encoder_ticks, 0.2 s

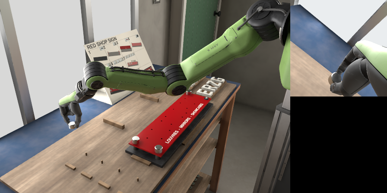R joints 35 33 70 -82 49, 589 -512 90, 1 0 -100, 46 -89 1, 9, tips 15 29 125, 15 62 126, 6 45 65, -10 42 57. Torso joints 739. Base. Camera 834 242 579, -53 -71 -45, -80 59 1
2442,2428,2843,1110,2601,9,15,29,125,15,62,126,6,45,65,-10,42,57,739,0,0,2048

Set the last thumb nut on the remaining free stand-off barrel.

2399,2401,2965,1048,2581,0,17,44,121,17,47,121,6,45,63,-10,43,56,739,0,0,2048
